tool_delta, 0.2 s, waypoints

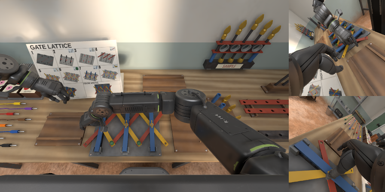R -238 550 204, 0 100 0, -99 0 -11, 56, tips 11 -9 103, 12 83 105, 5 37 62, -9 34 55, -18 33 50. L -360 447 288, -1 100 0, -100 -1 0, 20, tips 13 -23 104, 20 -56 105, 6 -56 105, -8 -34 56, -18 -33 50. Base. Head 0 55. Camera 597, 0 82 57, 100 0 0

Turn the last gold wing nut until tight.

R492507500499500528484t505510503i500500500m500500500r500500499l500499499 L500500500500500499500i500501500m500500500r500500499l500500500 B500500500 E503498
